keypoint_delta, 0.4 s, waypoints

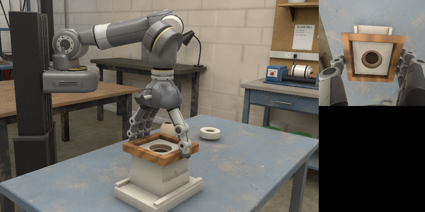R 12 300 824, 0 100 -1, -75 1 66, 147, tips 0 -86 177, 30 85 179, 0 84 179, -30 84 179. Base. Camera 459, 1 23 97, 100 -3 0

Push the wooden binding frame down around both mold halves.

R500540500488500510511500490t500522506i500489503m500487503r500490503 B500500500
